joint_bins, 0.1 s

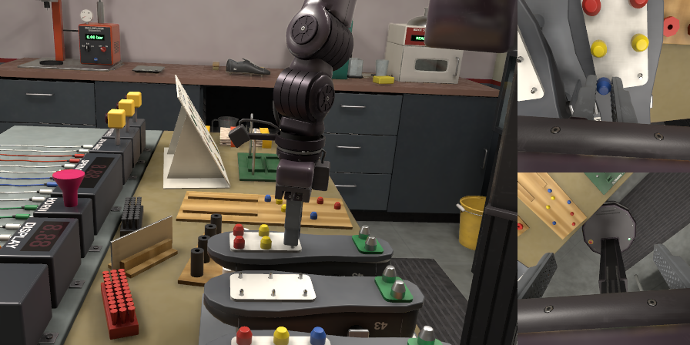R joints 148 12 -101 98 -84 55 174, 377 23 589, 0 0 -100, 0 -100 0, 110. L joints -11 116 -81 94 3 21 121, 110 669 163, 0 0 -100, 43 -90 0, 15. Torso joints 938. Base. Camera -238 1269 487, 54 -78 -32, -81 -58 5

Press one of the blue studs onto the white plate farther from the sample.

128 128 128 128 128 128 128 255 128 128 128 128 128 128 128 1 128 128 128 128
